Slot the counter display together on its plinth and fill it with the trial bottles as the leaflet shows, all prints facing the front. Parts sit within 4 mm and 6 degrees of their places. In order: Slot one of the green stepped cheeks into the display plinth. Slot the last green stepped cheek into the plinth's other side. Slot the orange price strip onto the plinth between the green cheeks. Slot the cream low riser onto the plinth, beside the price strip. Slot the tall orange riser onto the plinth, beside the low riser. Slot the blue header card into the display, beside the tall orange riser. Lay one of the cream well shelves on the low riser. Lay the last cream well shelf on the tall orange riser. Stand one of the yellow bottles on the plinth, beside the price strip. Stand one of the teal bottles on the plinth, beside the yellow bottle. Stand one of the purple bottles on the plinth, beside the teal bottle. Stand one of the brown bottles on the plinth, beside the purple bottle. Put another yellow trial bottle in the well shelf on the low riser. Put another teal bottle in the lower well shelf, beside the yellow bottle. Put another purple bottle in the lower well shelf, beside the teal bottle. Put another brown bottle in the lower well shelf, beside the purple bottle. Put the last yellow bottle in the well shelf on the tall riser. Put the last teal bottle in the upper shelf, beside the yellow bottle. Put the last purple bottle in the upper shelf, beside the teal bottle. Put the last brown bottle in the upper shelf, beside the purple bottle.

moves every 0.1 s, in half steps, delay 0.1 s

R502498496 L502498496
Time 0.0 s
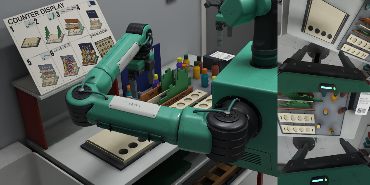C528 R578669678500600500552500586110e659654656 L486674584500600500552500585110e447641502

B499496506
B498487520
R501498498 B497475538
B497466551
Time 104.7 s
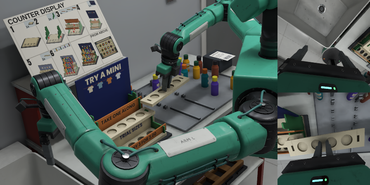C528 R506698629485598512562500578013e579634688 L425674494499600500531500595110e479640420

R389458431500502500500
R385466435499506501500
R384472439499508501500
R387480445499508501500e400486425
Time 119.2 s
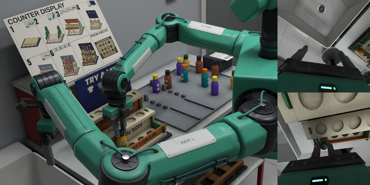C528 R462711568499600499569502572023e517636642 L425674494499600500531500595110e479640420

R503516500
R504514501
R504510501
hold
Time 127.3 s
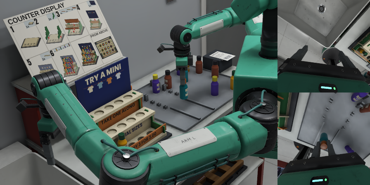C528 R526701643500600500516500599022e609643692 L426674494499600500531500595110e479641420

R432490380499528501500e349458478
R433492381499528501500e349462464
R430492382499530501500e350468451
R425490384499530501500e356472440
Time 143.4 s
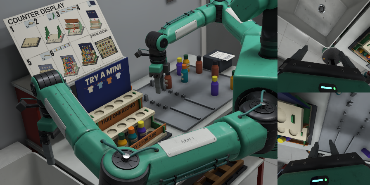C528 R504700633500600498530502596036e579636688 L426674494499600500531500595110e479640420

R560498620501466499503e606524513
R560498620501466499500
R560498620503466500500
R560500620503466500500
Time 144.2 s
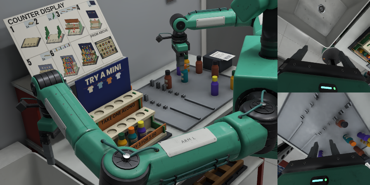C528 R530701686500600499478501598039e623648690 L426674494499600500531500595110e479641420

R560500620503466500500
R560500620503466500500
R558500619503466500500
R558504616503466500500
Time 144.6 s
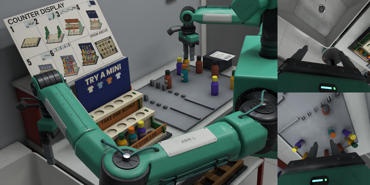C528 R543701712500600499453501588042e633651687 L426674494499600500531500595110e479641420

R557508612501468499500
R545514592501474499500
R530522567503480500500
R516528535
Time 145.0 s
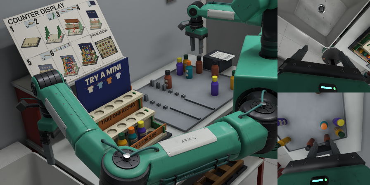C528 R555703735500600499434501575042e634651687 L426674494499600500531500595110e479641420

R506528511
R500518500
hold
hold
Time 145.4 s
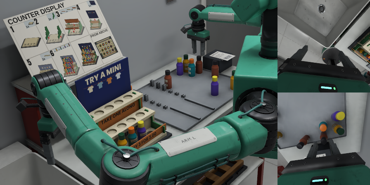C528 R557709740500600500431500572042e633651687 L426674494499600500531500595110e479641420

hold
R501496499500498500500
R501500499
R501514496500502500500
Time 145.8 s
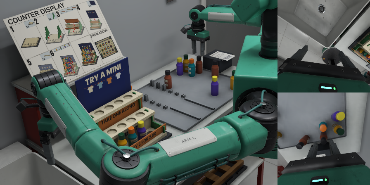C528 R557709740500600500430500572042e633651687 L426674494499600500531500595110e479641420

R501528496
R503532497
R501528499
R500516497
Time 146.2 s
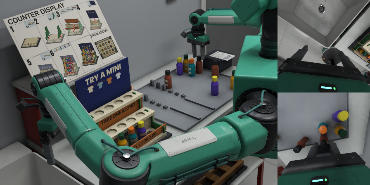C528 R557715740501600500431500573042e633651687 L426674494499600500531500595110e479641420

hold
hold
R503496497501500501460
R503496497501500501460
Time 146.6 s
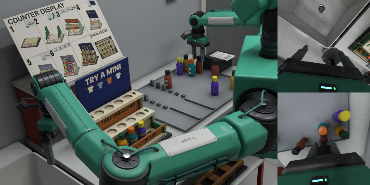C528 R557717740500600500431500573042e633651687 L426674494499600500531500595110e479641420

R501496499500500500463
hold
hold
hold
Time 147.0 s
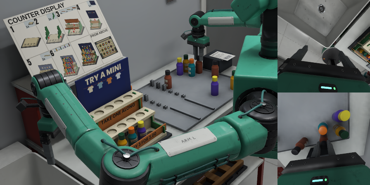C528 R557717740500600500431500573022e633651687 L426674494499600500531500595110e479641420

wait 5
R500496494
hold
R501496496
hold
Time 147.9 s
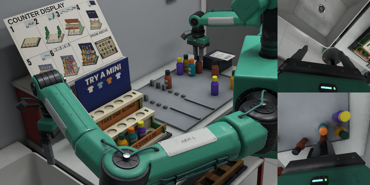C528 R557717740500600500431500573022e633651687 L426674494499600500531500595110e479641420

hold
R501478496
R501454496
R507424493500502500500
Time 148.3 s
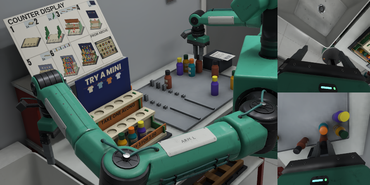C528 R557714740500600500431500573022e633651687 L426674495499600500531500595110e479641420

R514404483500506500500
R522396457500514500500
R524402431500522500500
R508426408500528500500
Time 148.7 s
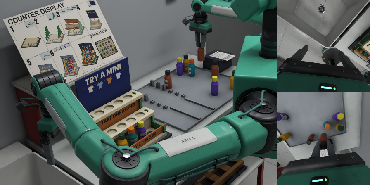C528 R560694733500600501437499578022e638651685 L426674494499600500531500595110e479641420

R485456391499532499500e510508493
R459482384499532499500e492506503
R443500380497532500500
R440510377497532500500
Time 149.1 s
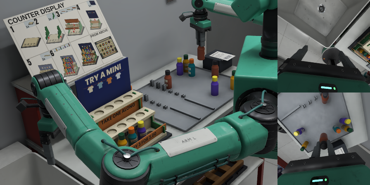C528 R555686711500600501457499590022e642653684 L426674494499600500531500595110e479641420

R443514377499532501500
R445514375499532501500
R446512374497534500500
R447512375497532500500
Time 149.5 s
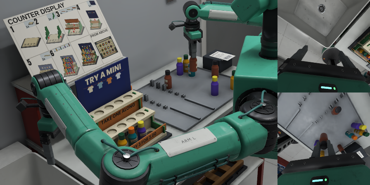C528 R542689685500600501480499598022e635651686 L426674494499600500531500595110e478641420

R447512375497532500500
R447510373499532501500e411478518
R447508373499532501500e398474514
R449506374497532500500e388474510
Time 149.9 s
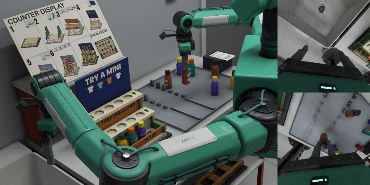C528 R530691659500600501504499600022e619648690 L426674494499600500531500595110e479640420

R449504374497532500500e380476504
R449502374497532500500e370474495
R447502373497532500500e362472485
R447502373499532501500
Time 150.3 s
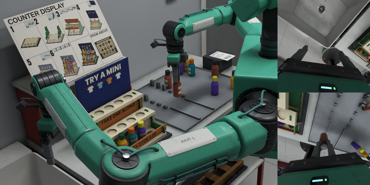C528 R519692632500600500528500596022e594642691 L426674494499600500531500595110e479640420

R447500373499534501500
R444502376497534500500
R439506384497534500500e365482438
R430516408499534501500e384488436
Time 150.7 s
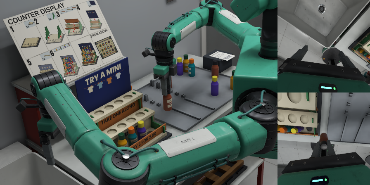C528 R506693606500600500551500586022e564637683 L426674494499600500531500595110e479640420

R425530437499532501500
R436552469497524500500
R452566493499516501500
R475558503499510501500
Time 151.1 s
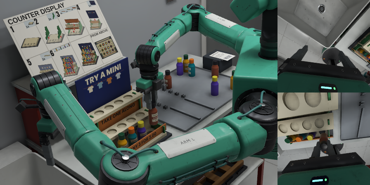C528 R492701595500600500567500574022e544638672 L425674494499600500531500595110e479641420

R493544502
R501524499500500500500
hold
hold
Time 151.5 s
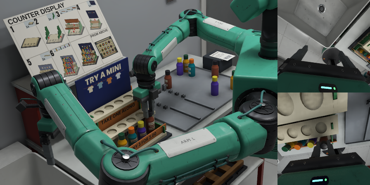C528 R489709595500600499569501572022e542643671 L426674494499600500531500595110e479641420

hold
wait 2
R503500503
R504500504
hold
